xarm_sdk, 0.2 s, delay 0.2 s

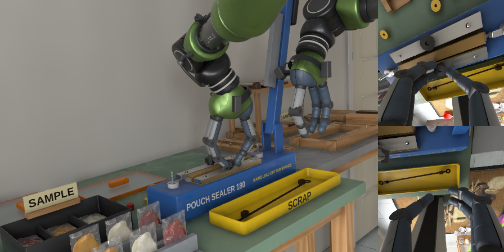R 328 -131 132, 0 0 -100, 0 -100 0, 28, tips 0 -23 145, 12 22 146, -12 22 146. L 433 3 82, 4 8 -100, -46 -88 -9, 15, tips 0 17 144, 12 -16 146, -12 -14 146. Base. Camera -113 570 292, 75 -64 -17, -66 -75 -9
right.set_servo_cartesian([327.9, -130.7, 132.4, -179.8, 0.1, 0.1])
right.set_gripper_position(190)
right.move_thumb(0.0, -23.3, 145.1)
right.move_index(11.5, 22.0, 146.5)
right.move_middle(-11.5, 21.9, 146.3)
left.set_servo_cartesian([433.1, 3.3, 82.3, -174.8, 0.2, -27.4])
left.set_gripper_position(103)
left.move_thumb(0.0, 17.3, 144.4)
left.move_index(11.5, -16.4, 146.4)
left.move_middle(-11.5, -14.0, 145.6)
base.move(0.0, 0.0, 0.0)

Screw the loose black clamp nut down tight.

right.set_servo_cartesian([328.1, -130.5, 132.3, -179.8, 0.1, 0.1])
right.set_gripper_position(193)
right.move_thumb(0.0, -23.6, 145.2)
right.move_index(11.5, 22.4, 146.5)
right.move_middle(-11.5, 22.3, 146.4)
left.set_servo_cartesian([435.2, 3.5, 82.6, -174.7, 0.1, -27.7])
left.set_gripper_position(210)
left.move_thumb(0.0, 26.2, 144.6)
left.move_index(11.5, -24.2, 146.4)
left.move_middle(-11.5, -24.8, 145.8)
base.move(-0.1, 0.0, 0.0)
